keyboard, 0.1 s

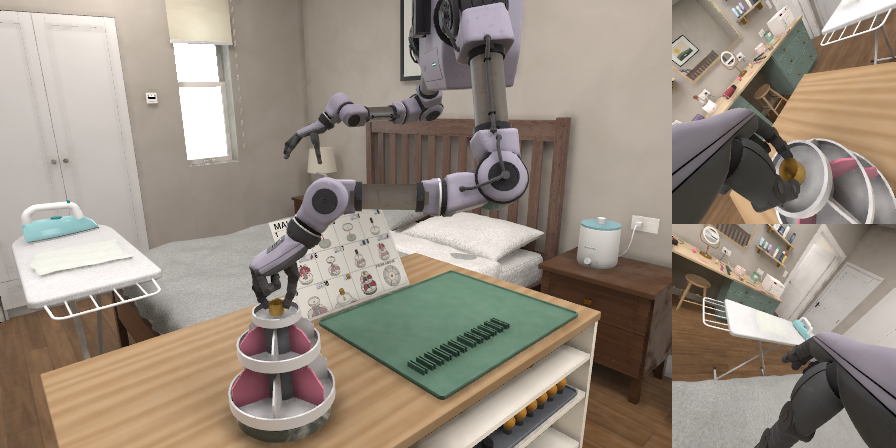R -122 199 1612, -19 98 -2, -98 -19 7, 96, tips 15 -12 123, 26 105 124, 5 106 125, -16 106 122, -40 102 103. L -127 367 795, 1 100 -1, 100 -1 7, 13, tips 15 -27 124, 22 -65 126, 5 -45 63, -12 -42 56, -28 -40 51. Base. Camera 603, -1 26 96, 100 4 0

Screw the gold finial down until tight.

L> w1 e12 x13
